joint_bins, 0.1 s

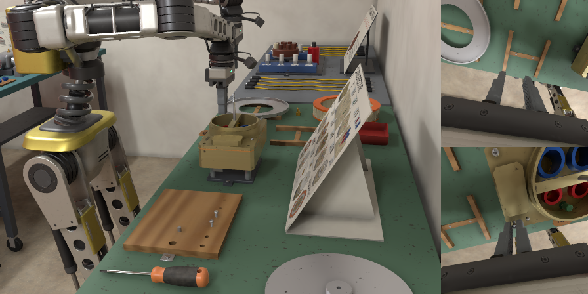R joints 93 -10 -105 79 -83 79 -94, 371 112 137, -1 -7 -100, 1 -100 7, 8. L joints 106 77 -104 121 -86 89 -136, 355 323 213, 0 0 -100, 1 -100 0, 32. Torso joints 471. Base. Camera 693 -1163 529, -24 90 -36, 97 24 -4

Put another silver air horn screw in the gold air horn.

127 128 127 128 127 127 128 15 128 128 128 128 128 128 128 74 128 128 128 128
